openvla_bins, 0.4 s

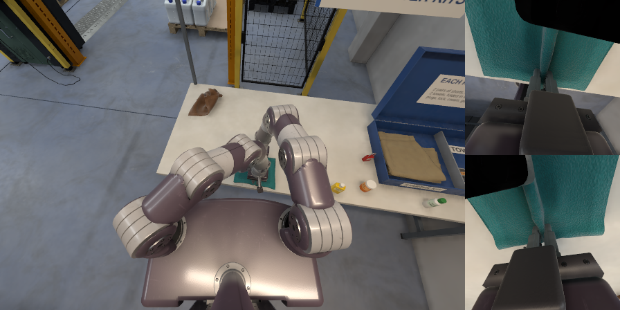R 138 24 1042, 0 47 88, -99 -14 8, 12. L 122 137 981, 1 46 89, 99 14 -8, 13. Base. Head 0 62. Camera 1751, 0 -47 -88

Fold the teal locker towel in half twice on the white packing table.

128 128 128 127 128 126 15 128 128 128 127 128 128 18 128 128 128 128 128
